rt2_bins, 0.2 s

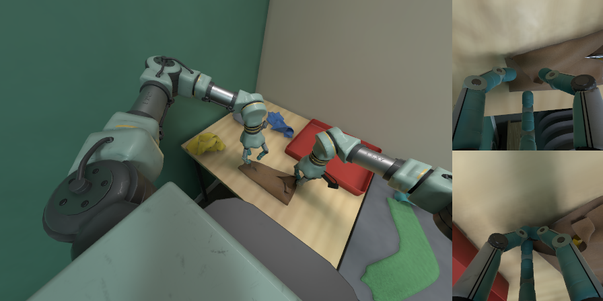R 522 3 18, 0 -1 -100, -56 83 0, 1, tips 0 -1 147, 3 8 147, -13 6 144. L 461 216 68, 1 -15 -99, 48 -87 13, 37, tips 0 26 146, 23 -14 147, -23 -13 147. Base. Camera 86 51 590, 49 41 -77, 64 -77 0

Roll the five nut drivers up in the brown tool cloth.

0 128 128 128 128 128 128 251 128 128 128 128 128 128 128 128 128 122 127 129 126 125 101 189 128 128 128 128 128 128 128 128 128 128 128 128
